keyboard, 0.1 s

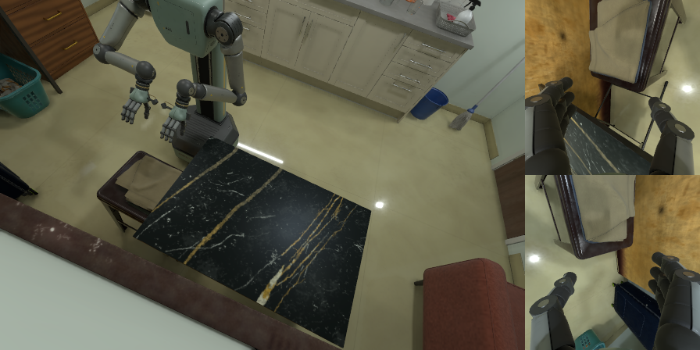R -488 952 837, -25 82 -52, -33 -58 -75, 111, tips 0 -64 145, 23 64 147, 0 64 147, -23 64 147. L -292 953 751, -24 82 -52, 34 57 75, 112, tips 0 65 146, 23 -65 147, 0 -65 147, -23 -65 147. Base. Camera 1709, 13 85 50, 99 -15 0

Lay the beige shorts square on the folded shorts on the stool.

R> d2 r2 w4 k1 z15 thumb 0 -1 1 index 0 2 1 middle 0 2 0 ring 0 3 0 L> d2 r1 w2 z14 index 0 -3 0 middle 0 0 1 ring 0 -3 0
